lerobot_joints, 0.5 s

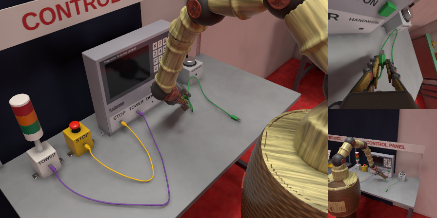R joints 28 52 48 58 -89 47 87, 520 -483 927, -12 -76 -64, -53 -50 69, 19. Torso joints 484. Base. Camera 222 556 1735, 28 -72 -63, -94 -35 -2
{"j1.pos": 27.7, "j2.pos": 51.7, "j3.pos": 47.8, "j4.pos": 58.3, "j5.pos": -89.4, "j6.pos": 46.6, "j7.pos": 87.4, "grip.pos": 14, "t1.pos": 483.9, "forward.pos": 0.0, "left.pos": 0.0, "turn_left.pos": 0.0}

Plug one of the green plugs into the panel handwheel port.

{"j1.pos": 24.9, "j2.pos": 63.7, "j3.pos": 39.7, "j4.pos": 51.1, "j5.pos": -88.8, "j6.pos": 51.6, "j7.pos": 68.9, "grip.pos": 0, "t1.pos": 483.9, "forward.pos": 0.0, "left.pos": 0.0, "turn_left.pos": 0.0}
